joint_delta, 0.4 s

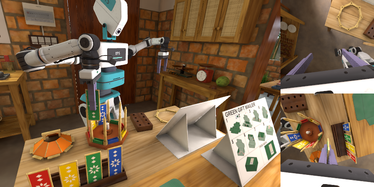R joints 84 78 -67 101 -88 107 -12, 404 -451 265, 0 -1 -100, 57 -82 1, 4. L joints -15 109 29 117 -68 93 -145, 350 375 300, 0 0 -100, 0 -100 0, 128. Torso joints 369. Base. Camera 849 -808 538, -48 80 -35, 84 53 6

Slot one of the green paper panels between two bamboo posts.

R503521517610551510744496 L501500500501500500500500 B500500500
